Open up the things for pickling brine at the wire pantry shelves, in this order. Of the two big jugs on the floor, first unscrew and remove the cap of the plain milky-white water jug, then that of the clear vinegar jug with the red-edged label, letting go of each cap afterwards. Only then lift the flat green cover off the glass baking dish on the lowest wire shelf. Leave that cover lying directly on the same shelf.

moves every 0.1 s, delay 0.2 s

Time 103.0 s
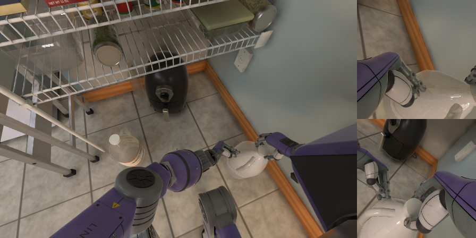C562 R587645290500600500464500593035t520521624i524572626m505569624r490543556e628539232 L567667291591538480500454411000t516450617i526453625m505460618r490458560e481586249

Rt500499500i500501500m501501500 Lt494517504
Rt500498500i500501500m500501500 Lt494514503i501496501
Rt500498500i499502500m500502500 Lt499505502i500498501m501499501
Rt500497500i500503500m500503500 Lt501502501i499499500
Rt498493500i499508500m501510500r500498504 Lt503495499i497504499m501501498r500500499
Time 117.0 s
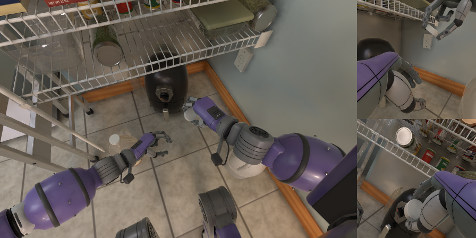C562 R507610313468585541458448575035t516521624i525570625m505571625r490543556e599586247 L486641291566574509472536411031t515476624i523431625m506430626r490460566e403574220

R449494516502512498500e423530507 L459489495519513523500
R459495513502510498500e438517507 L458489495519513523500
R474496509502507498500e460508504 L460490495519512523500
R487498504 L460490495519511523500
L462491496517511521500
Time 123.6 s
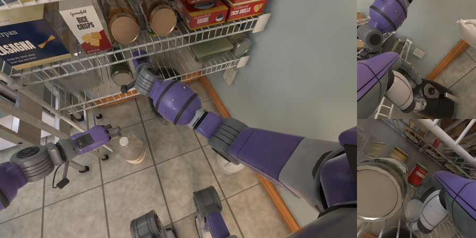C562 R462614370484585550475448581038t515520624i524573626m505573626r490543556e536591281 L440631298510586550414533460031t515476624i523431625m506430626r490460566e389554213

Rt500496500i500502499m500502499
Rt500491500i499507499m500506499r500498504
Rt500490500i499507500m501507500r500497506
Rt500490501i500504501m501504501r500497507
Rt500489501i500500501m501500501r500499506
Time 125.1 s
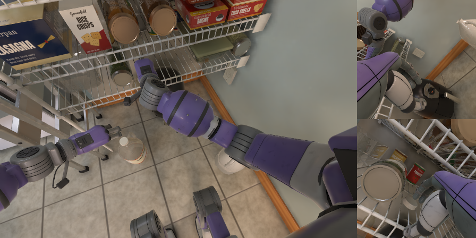C562 R469612353484585550475447581059t515506625i523580626m506580625r490540566e552596274 L440631298510586550414533460031t515476624i523431625m506430626r490460566e389554213

R514490465
R511492474
R506495484
R502498493
hold
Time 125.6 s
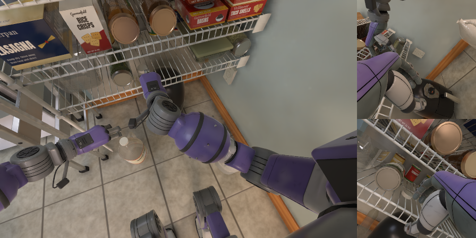C562 R476608335484585550475447581051t515513625i523580626m506580625r490540566e558600263 L440631298510586550414533461031t515476624i523431625m506430626r490460566e389554213

hold
hold
R500503500 L500503500
R500511500e500510501 L500511500499500500500e499510500
R500520500e500521502 L501519500e497519501
R500526500e499526502 L500525500e497525501
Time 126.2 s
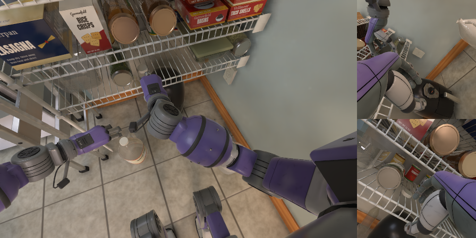C562 R476608333484585550475448581051t515514625i523580626m506580625r490540566e559600262 L440632298510586549414533460031t515476624i523431625m506430626r490460566e389554213

R500526500500500500500e499525500 L499526500e498526500
R500523500e499524501 L500524499e498524500
R500519501e499523502 L500519500e496520500
R500517500e499523502 L500517500e496519501
R500515500e499523503 L500515501e496518500
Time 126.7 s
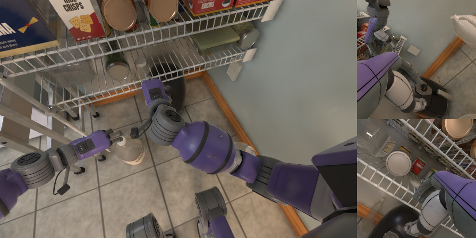C562 R478608329485585550474448581051t515514625i523580626m506580625r490540566e560600259 L442632293510587549414532460031t515476624i523431625m506430626r490460566e389554209

R500508500e498517504 L500509501e496511500
L500502500501500500500e498504500
hold
hold
R500501500
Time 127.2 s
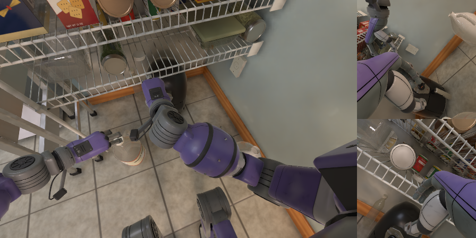C562 R479605327484585550474448581051t515514625i523580626m506580625r490540566e561600258 L443628292510586550414533461031t515476624i523431625m506430626r490460566e388552207

L500501500
R499502497502498498500t500504500i500495500m500495500 L499501501499500500500t500505500i500494500m500494499
R497505493506493493500 L499503502498500501500t500511500i500488500m500489499
R495509488509486488500t500504500i500494500m500495500 L499504504497500501500t500516500i500484500m500485500
R493512484513480483500t500505500i500494500m500495500 L498506505495500501500t500513500i500488500m500488500
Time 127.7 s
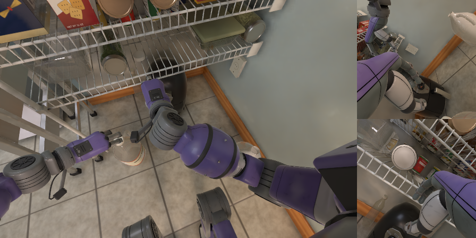C562 R478606326486584553468446578045t515516625i523576626m506576625r490540566e562600258 L442629292510587548414532460041t515481624i523425625m506425625r490460566e388551208

R491514481515478480500i500494500m500495500e522492514 L497507505494500501500i500493500
R491515480516477479500t500505500i500494500m500495500 L496507506494500501500
R492516480516476480500t500505500i500494500m500495500 L496508506494501501500
R492515480516476480500t500506500i500494500m500495500 L496508506495501502500
R492515480515476479500t500506500i500494500m500495500 L497507506495500502500
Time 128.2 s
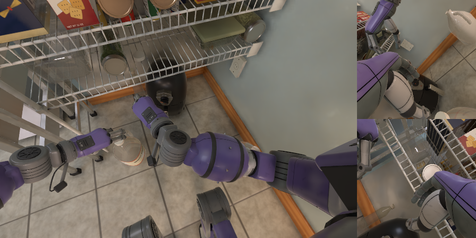C562 R474612316489570570423449539030t515523625i523567626m506568625r490540566e573595264 L441633295509592539413526458066t515494624i524413625m506413625r490460566e388549217

R493515480515476479500t500506500i500494500m500495500 L497507506494500501500
R493517481515476480500t500506500i500494500m500495500e506488523 L496507507494500501500
R493521481515477480500t500506500i500494500m500495500e502488523 L497507507494500502500
R493526481515477479500t500506499i500493499m500495500 L497507506494500502500
R493531481516476479500t500506499i500493499m500495500 L496507506494500501500
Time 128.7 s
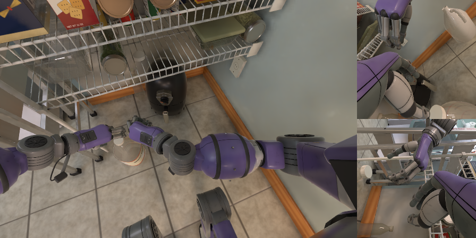C562 R469621306479553582403481488012t515532625i524557626m506560625r490540566e577590275 L439637298506595529413519455066t515494624i524413625m506413625r490460566e390546227

R493535482515476480500t500506500m500495500 L496508506494501501500
R493539482515477479500m500495500 L497507506495501501500
R493542482515476479500t500504500i500499500m500495500 L497507506495500502500
R493543482515476479500t500502499m500499499e474494520 L497508506494500502500
R494543482515477479500t501510497i499495499m500496498r500500499e468494519 L497508507494500501500
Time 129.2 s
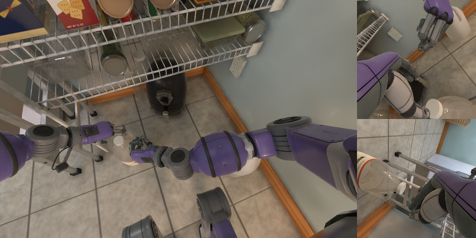C562 R465641295459538583420529447000t515539625i524551625m506553626r490540566e570587283 L437642300504598519412512454066t515494624i524413625m506413625r490460566e392544236

R494541483515477479500t502521491i497490496m499491495r500500497 L496507506494500501500
R493542482515476479500t504530485i495485493m499486493 L496507506494501502500
R493542483515477479500t503522490i497488495m499490495r500500497 L497507506495501502500
R494536485513480481500t502512495i496494497m501496497r500500497 L497508506495500501500
R495527489510485485500t499497501i497501500m501503501r500500497e470500497 L497507507494500501500
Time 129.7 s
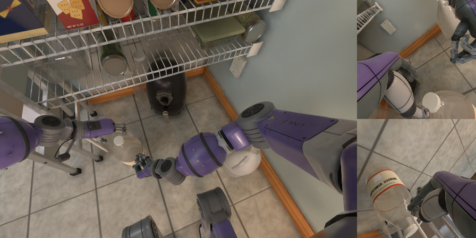C562 R460666284437535569473574438000t516551621i526547624m505546623r490540562e550585289 L435646304502600507411505454066t515494624i524413625m506413625r490460566e397544245

R497516493506491491500t499493502i499502501m501504502r500500497e484502495 L498506505495500501500
R499507496502496496500t498493501r500501497e493501498 L498505504497500501500
Rt498493501i500499500m500503502r500501499e498500500 L498503503498500501500
Ri500499500r500501500 L500501501
Rm499504503r500501501
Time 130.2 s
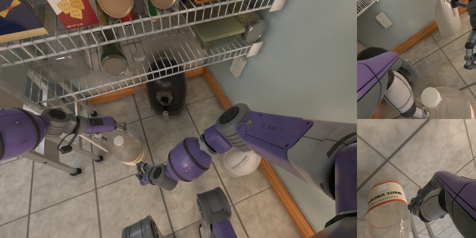C562 R459672281433537564489581442000t516549620i525550626m505547623r490541558e541585288 L433649306500600500411500454066t515494624i524413625m506413625r490460566e401546250

Rt497494501i500501500m499505503r500500501
Ri501501500
R498501502t497494501r500500501 L500507498t500498500i500501500
R495503504i502503501 L500520494t501490500i500505500m500504500r500500499
R491505506t497494501 L500526492t500497500i500502500m500502500r500499500
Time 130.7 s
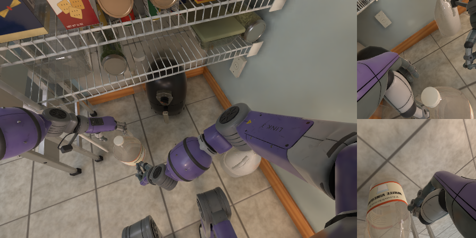C562 R458673282433537564489581442000t515547620i525548625m504547623r490541560e541585288 L433650305500600500411500454065t515493624i524413625m506413625r490460566e401546250

R488507509m499506503 L499522495500501500500t500493500i500504500m500504500
R486509511499500500500i501503501 L500515499t500502500i500501500m500501500r500500501
R485510512 L501507500
R486508510i499500500 Lr500501500
R490506507t501510496i497494498m500495497
